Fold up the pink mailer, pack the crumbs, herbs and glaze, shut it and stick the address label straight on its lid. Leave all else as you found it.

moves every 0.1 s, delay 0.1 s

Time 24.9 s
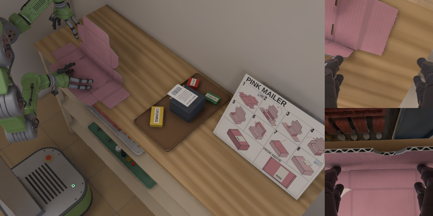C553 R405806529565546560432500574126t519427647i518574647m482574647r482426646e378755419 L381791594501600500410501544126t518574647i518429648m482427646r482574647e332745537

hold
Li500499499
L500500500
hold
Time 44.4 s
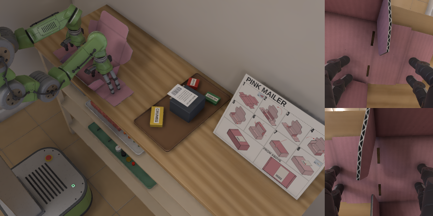C553 R435809523501600501430500572126t518426646i518574647m482574647r482426647e392745460 L398804566489599508422486561100t518559647i518442647m482444647r482560647e337747524

R497510496r500505501 L501496479500508499500t500497500i500504500m500503500
R491510490 L492500481499505496500t500497500i500504500r500497500
R485510485 L486503487498504494500t500497500i500504500m500503500r500494500
R483510483i500495502 L482502490498502494500t500497500i500504500m500503500r500497500
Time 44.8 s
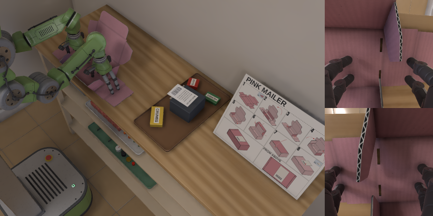C553 R434810522501600501430500571126t517426646i518574646m482574646r482427647e391746458 L397804559494599509429489570092t518555647i518447647m482447647r482557647e334749520

R484510483r500503501 L482499490497501494500t500494500i500505500m500503500r500494500
R484510484 L484498491497501494500t500497500i500505500m500503500r500497500
R485510484i500495503r500502502 L486498492498500494500t500494500i500505500m500503500r500493500
R486510484t502506503 L487499492500500496500t500493500i500505500m500504500r500497500
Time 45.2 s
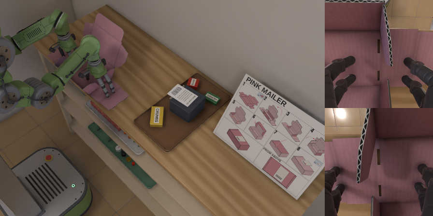C553 R429809517501600501430500571126t517426646i518575646m482574646r482428647e386747453 L390804555503600505430499572082t518550647i518452647m482450647r482551647e323752515

R486510485t502506502i500494503m500497502r500501501 L487499492501500498500t500491500i500508500m500507500r500494500
R485510484t502505502 L487499492502500499500t500492500i500512500m500511500r500490500
R486510485 L489498493502500499500t500494500i500512500m500511500r500489500
R491510490t502505502 L494499495501500499500t500493500i500512500m500511500r500489500
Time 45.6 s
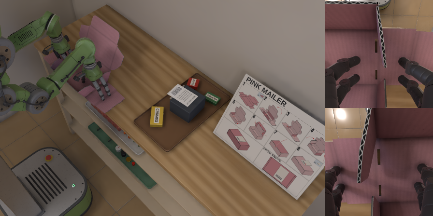C553 R425809513501600501430500571126t518427647i518575647m482574647r482427647e383748448 L386804552507600506430500572065t518541647i518460647m482457647r482544647e315754511

R496510495i500494502r500501500 Lt500489500i500506500m500512500r500488500
Rr500501500 Lt500489500i500505500m500506500r500489500
Rr500501500 L500500500t500495500i500504500m500506500r500494500
Rr500500501 Lt500498499i500504499m500504499r500497499
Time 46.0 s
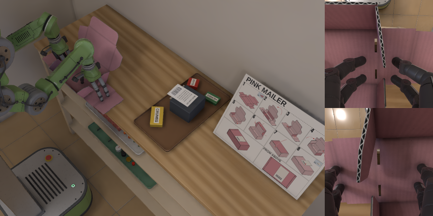C553 R423809512501600501430500571126t518426647i518574647m482573647r482427647e382748446 L384804551508599507430500572041t518528647i518471647m482470647r482529647e313754510

Rm500498500r500500501 Lt500495499i500509498m500510498r500492498
Rr500500501 Lt500499500i500501500m500502500r500498500
Rr500500499 Lt500496499i500505499m500505499r500494499
Rt502505501 Lt500501501i500497501m500497501r500502501
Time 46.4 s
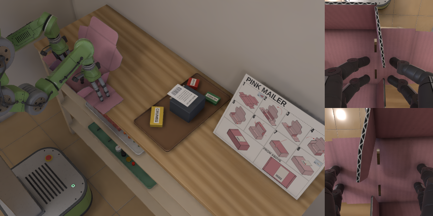C553 R423809512501600501430500571126t519426647i518574647m482573647r482426647e382748446 L384804551508599507430500572033t518525646i518476646m482476646r482524646e313754510

Rm500499500 L501500499m500498500r500502500
Rm500499501
Rt501505502
Rm500499501
L499499499
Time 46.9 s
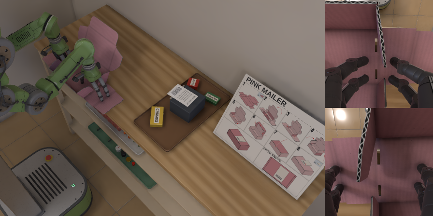C553 R423809512501600501430500571126t519426646i518574647m482573647r482426646e382748447 L384804551508599507430500572036t518526647i518474647m482474646r482526646e313754510

R495510493 L496500497497499503500
R492509490 L491502494493499507500
R492504491r500500501 L492502495494499506500
R496495496t501506502i500494501r500502501
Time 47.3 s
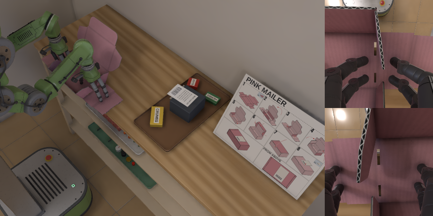C553 R422809511501600501430500571126t519426646i518574647m482574647r482426646e381749445 L382804549501600501430500571036t518526647i518474647m482474646r482526646e314754511

R504489504500500500500t500508500i500492500m500494500r500508500
R515487512501499498500t499510499i500490499m500489500r500512500
R521488516502499497500t499508499i500491499m500490499r500510499
R521489516502499497500t500507499i500497499m500491499r500503499
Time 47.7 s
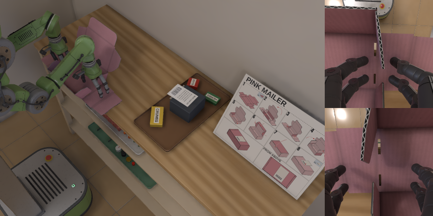C553 R426805514502600501430500571110t519437647i518563647m482565647r482436647e383748448 L381804549501600500429500571036t518526647i518474647m482474646r482526646e315753511

R514492512502500498500t500502500i500497500m500497500r500504500
Rt500498500i500498500m500498500
R500499499t500499500m500499500
Rt500499500i500497500m500497500r500503500
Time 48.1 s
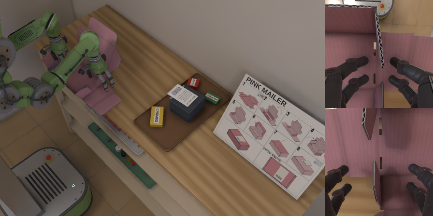C553 R431803519504600503429500571103t519440647i518559647m482559647r482441647e386746452 L381804549500600500429500571036t518526647i518474647m482474646r482526646e315753511

Rt500505501i500491501m500491501r500509501
Rt500503500i500497500m500498500r500502500
Rt500508500i500494500m500494500r500506500
Rt500510499i500491499m500491499r500509499
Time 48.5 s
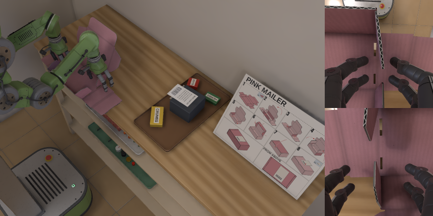C553 R431803518504600504429500571094t519443647i518553647m482554647r482446647e386746452 L381804549501600500429500571036t518526647i518474647m482474646r482526646e315753511

Rt500509499i500489499m500490499r500511499
Rt500508500i500488500m500489500r500511500
Rt500506500i500488500m500488500r500512500
Rt500506500i500495500m500495500r500505500
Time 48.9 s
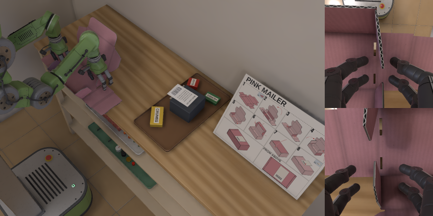C553 R431803518504600504429500571070t519455647i518541646m482542647r482458647e386746452 L381804549501600500429500571036t518526647i518474647m482474646r482526646e315753511

Rt500507500i500495500m500495500r500505500
Rt500504500m500496500r500504500
Rt500505500
Rt500501500m500499500r500501500
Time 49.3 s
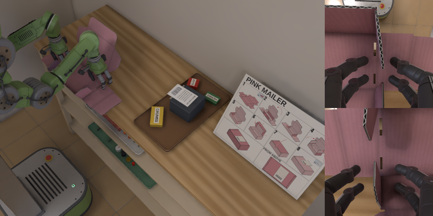C553 R431803518504600504429500571057t519462647i518535647m482535647r482465647e386746452 L381804549501600500429500571036t518526647i518474647m482474646r482526646e315753511

Rt500505499i500493499m500494499r500506499
Rt500503500i500499500m500499500r500501500
Rt500503500i500496500m500495500r500504500
Rt500500501i500503500m500502500r500498500
Rm500502500r500498500
Ri500503500
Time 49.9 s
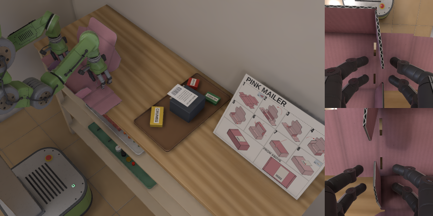C553 R431803518504600504429500571049t519466647i518531646m482531646r482469646e386746452 L381804549501600500429500571036t518526647i518474647m482474646r482526646e315753511

hold
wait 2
R499498499 L499499499
hold
hold
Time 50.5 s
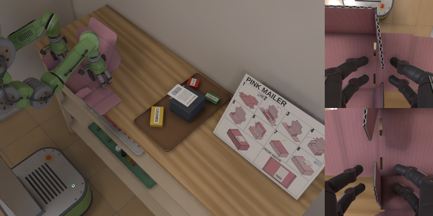C553 R431803518504600504429500571052t519466647i518534646m482533646r482466646e386746452 L381804549501600500429500571036t518526647i518474647m482474646r482526646e315753511

Rt500502499i500499500m500499500r500501500 Lt500498499i500501500m500501500r500499500
Rt500506499i500495500m500495500r500505500 Li500502500
Lt500494499i500507499m500506499r500494499
Rt500505500i500495500m500495500r500505500 Lt500497500i500503500m500503500r500497500
Rt500504500i500495500m500495500r500505500 Li500504499m500504499r500496499
